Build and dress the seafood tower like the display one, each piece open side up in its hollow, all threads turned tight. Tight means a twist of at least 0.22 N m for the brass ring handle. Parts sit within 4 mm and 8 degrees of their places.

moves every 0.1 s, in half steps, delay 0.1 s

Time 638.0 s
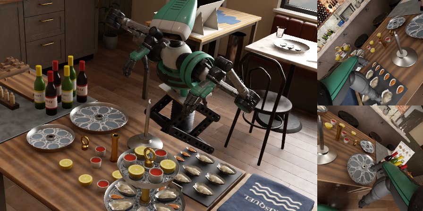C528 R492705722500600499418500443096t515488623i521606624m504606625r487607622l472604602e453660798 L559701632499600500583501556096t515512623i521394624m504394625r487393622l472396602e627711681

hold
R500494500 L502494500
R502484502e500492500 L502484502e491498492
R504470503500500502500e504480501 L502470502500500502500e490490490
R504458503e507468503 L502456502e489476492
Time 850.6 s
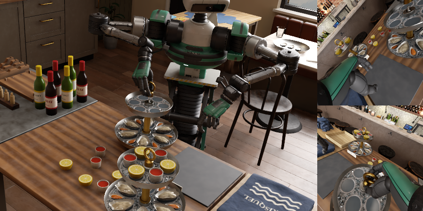C528 R509696650532594486462499407021t515527624i523564626m506563626r490542556l478542551e439651738 L573711609500600500587500549050t515486625i524421625m506421625r490460566l479461560e659654672

hold
hold
hold
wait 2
R500500500500500502500
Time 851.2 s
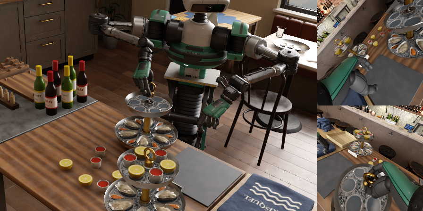C528 R509696650532594486462499407021t515527624i523564626m506563626r490542556l478542551e438651738 L573711609500600500587500549050t515486625i524421625m506421625r490460566l479461560e659654672

R500502500502500502500
R500502500503500505500
R498502498e504490491
R498502498501500504500
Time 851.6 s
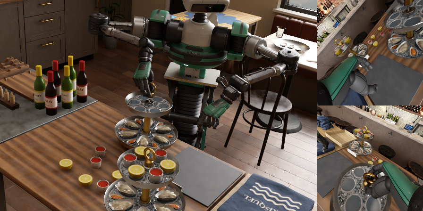C528 R508696650529595487462499407021t515527624i523564626m506563626r490542556l478542551e439650736 L573711609500600500587500549050t515486625i524421625m506421625r490460566l479461560e659654672

R500506500503500507500
R500508500
R500510500502500502500
R500510500
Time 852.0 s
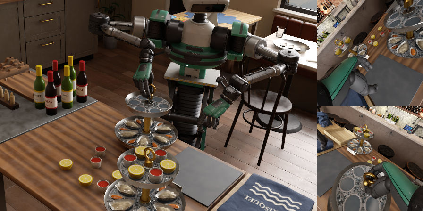C528 R508698650526596489462499407021t515527624i523564626m506563626r490542556l478542551e439650734 L573711609500600500587500549050t515486625i524421625m506421625r490460566l479461560e659654672

R500510500
R500510500
R500510500
R500510500
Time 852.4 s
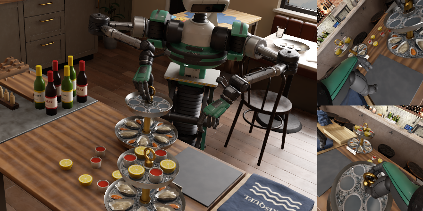C528 R508701650526596489462499407021t515527624i523564626m506563626r490542556l478542551e439651734 L573711609500600500587500549050t515486625i524421625m506421625r490460566l479461560e659654672

R500508502
R500506502
R500498500t500514496
hold
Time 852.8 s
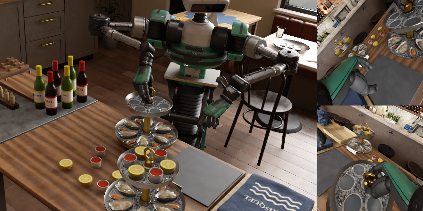C528 R508701650526596489462499407021t515527624i523564626m506563626r490542556l478542551e439651734 L573711609500600500587500549050t515486625i524421625m506421625r490460566l479461560e659654672

hold
hold
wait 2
R502498502500522500500
R502498502500544500500
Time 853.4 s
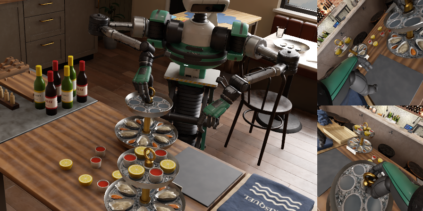C528 R508701650526596487457500410021t514527624i524564626m506563626r490542556l478542551e440651733 L573711609500600500587500549050t515486625i524421625m506421625r490460566l479461560e659654672

R502498502500552502500
R501498504500552502500
R501498504500554502500
R502498502500554502500
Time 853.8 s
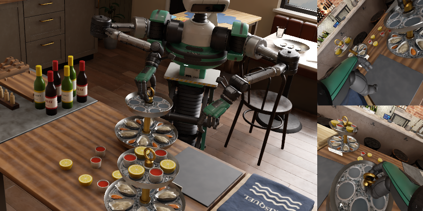C528 R508701650519596478426499433021t514527624i524564626m506563626r490542556l478542551e445650721 L573711609500600500587500549050t515486625i524421625m506421625r490460566l479461560e659654672

R502498502500552502500
R502498502500548500500e534492450
R502498502500532500500
hold
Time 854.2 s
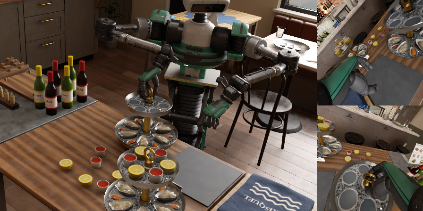C528 R509701650511596474408499460022t513527624i523564626m506563626r490542556l478542551e451649711 L573711609500600500587500549050t515486625i524421625m506421625r490460566l479461560e659654672

hold
Rt503515496m500493497
Rt502511497i499494498m500495497
Rt500504499i500498499m500498499
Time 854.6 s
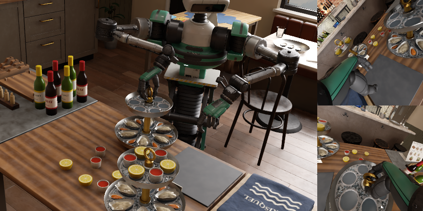C528 R509701650511596474408499461022t514526624i524564626m506563625r490542556l478542551e452649711 L573711609500600500587500549050t515486625i524421625m506421625r490460566l479461560e659654672

R498498500t499500500i500501500m500501500
Rt499499500i500501500m500501500
Rt500499500i500502500m500502500
Rt500498500i500503500m500503500
Rt501495500i500507500m500507500r500499501l500499501
Ri500505500m500507500r500497503l500500503
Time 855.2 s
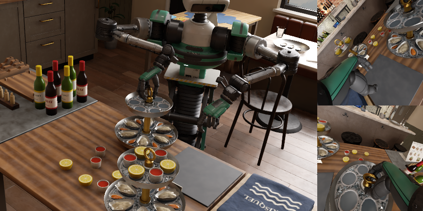C528 R508701650510596474408499461031t513522624i524569626m506567625r490542556l478542551e451649711 L573711609500600500587500549050t515486625i524421625m506421625r490460566l479461560e659654672

Rt501498500m500504500r500499506l500499504
Rt501502500r500499505l501497504
R502498500l501498505
R502488500r500500502
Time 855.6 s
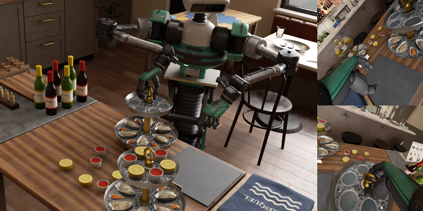C528 R509701650510596474408499461034t515522624i524571626m506571626r490540562l479539557e452649711 L573711609500600500587500549050t515486625i524421625m506421625r490460566l479461560e659654672

R500474500r500500502l500500502
R500460500r500500502l500500502
R500450502r500500502
R500446500r500500502e503464507
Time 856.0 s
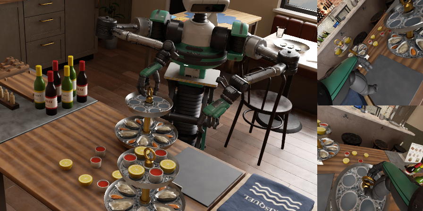C528 R509693650511596474408499461034t515522624i524571626m506571626r490540565l479539560e451646711 L573711609500600500587500549050t515486625i524421625m506421625r490460566l479461560e659654672

R500448500e505456507
R500458500e505462507
R500472500e503472507
R498482500e501486504
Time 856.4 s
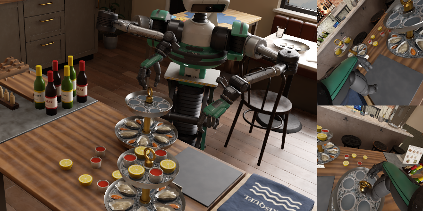C528 R509685650511596474408499461034t515522624i524571626m506571626r490540566l479539560e452638713 L573711609500600500587500549050t515486625i524421625m506421625r490460566l479461560e659654672

R498494500
hold
hold
hold
Rt515506500i501510500m500505501r500500501
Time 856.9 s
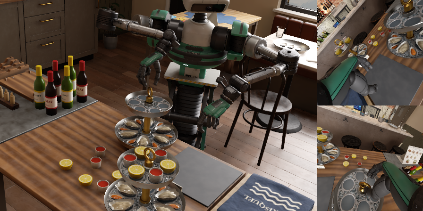C528 R508684650511596474408499461034t515522624i524571626m506571626r490540566l479539560e452638713 L573711609500600500587500549050t515486625i524421625m506421625r490460566l479461560e659654672

Rt541526492i502535496m500526503r499500516l500499506
Rt550546477i503559482m500548499r496526548l497508529
Rt534559461i501553477m498562485r493577546l487542543
Rt500559456i500529482m498548480r493597515l480575523
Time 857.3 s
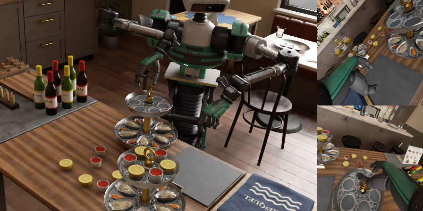C528 R508684650511596474408499461044t569566603i527628611m506621625r486568616l475549592e452638713 L573711609500600500587500549050t515486625i524421625m506421625r490460566l479461560e659654672

Rt488538470i500511490m498526484r496572486l482569497
Rt491515487i500506494m500511491l494532489
Rt497500501i497494506m500499500r500509492l500509493
Rt498486510i491464523m499458517r501480512l502495503
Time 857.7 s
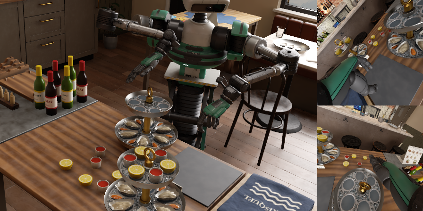C528 R508684650511596474408499461024t559600576i524635606m504644611r482640602l459615593e452638713 L573711609500600500587500549050t515486625i524421625m506421625r490460566l479461560e659654672

Rt489472514i491430526m500412502r504433515l507462511
Rt477460508i496423513m502409465r507407482l515429491
Rt469458496i499449501m502446452r506429449l515436465
Rt477471493i500475496m502484467l518471458
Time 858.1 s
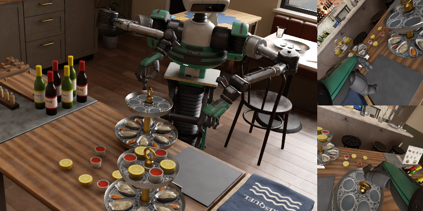C528 R508684650511596474408499461000t531555584i517554626m506545582r490541578l477540575e452638713 L573711609500600500587500549050t515486625i524421625m506421625r490460566l479461560e659654672

Rt486483495l506495479
Rm500499495r500500494l501499493
Rt498498499i500497499l500500497
R498496498505502505500t498499499
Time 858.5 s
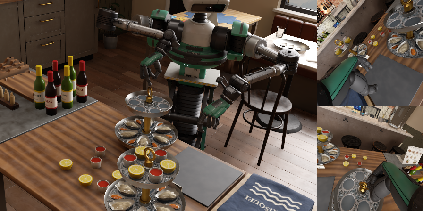C528 R508684650510596474408499461000t522545581i517548625m506544574r490540566l478539561e452638713 L573711609500600500587500549050t515486625i524421625m506421625r490460566l479461560e659654672

R497496495513502509500t499499499i500499500e516476489
R493500493522500514500e527460485
R487506491529500518500e536454480
R487520493525502517500e536460480
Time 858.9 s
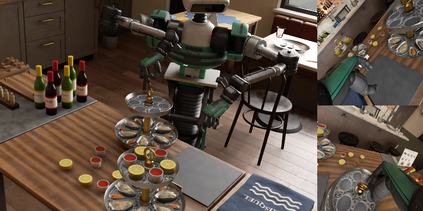C528 R507684649501599488408496461000t521544580i517548624m506544574r490540566l478539560e457631710 L573711609500600500587500549050t515486625i524421625m506421625r490460566l479461560e659654672

R491534496518502512500e532474482
R496536499511500506500e519488487
R498526502e511492494
R498514508e504490503
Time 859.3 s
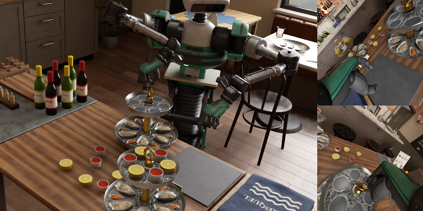C528 R505691649495600497408495461000t521544580i517547624m506544574r490540566l478539560e462627707 L573711609500600500587500549050t515486625i524421625m506421625r490460566l479461560e659654672

R499504516e498490508
R505498525e498490508
R512500531
R523500527
